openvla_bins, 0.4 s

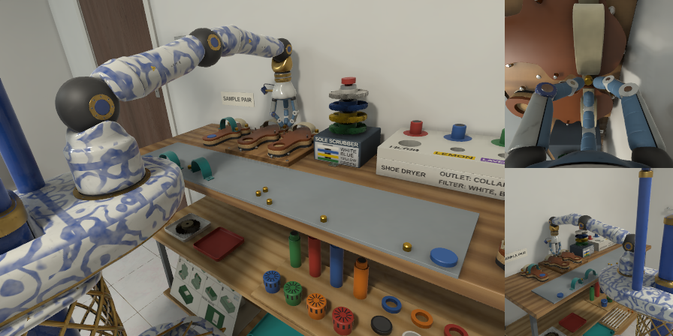R 124 -170 1106, 11 91 39, 94 -22 25, 18, tips 0 -17 146, 15 8 147, -15 8 147. Base. Camera 370, -10 -91 -40

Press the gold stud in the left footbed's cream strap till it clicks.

129 122 129 130 128 127 7 128 132 128 123 126 128 132 126 128 128 128 128
